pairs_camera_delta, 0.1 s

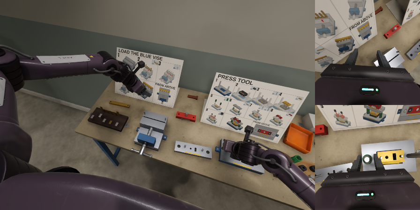R 352 198 712, 16 15 98, 95 26 -19, 37. L -61 -77 781, 47 28 84, 52 68 -52, 57. Base. Camera 1618, 0 -61 -80

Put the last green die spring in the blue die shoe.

R: position x=+0 y=-9 z=-11 | L: position x=+0 y=+0 z=+0 | base forward=+0 left=+0 turn_left=+0.0
